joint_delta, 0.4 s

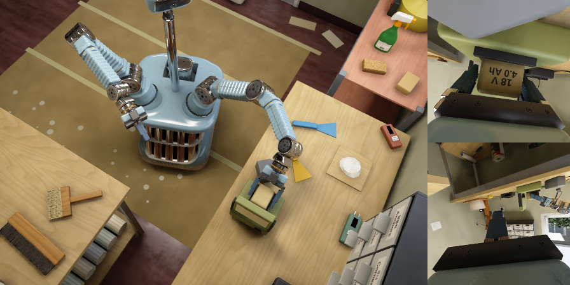R joints 79 12 118 121 -60 9 36, 481 12 114, 70 65 -31, -68 73 0, 0. L joints 59 30 55 54 -2 58 -51, 641 501 84, 79 -32 -52, 37 93 -1, 85. Torso joints 244. Camera 1085 338 1395, -44 -4 -90, -16 99 4

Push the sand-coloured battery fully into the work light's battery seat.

R500500499500500499500501 L467501488437488550518501
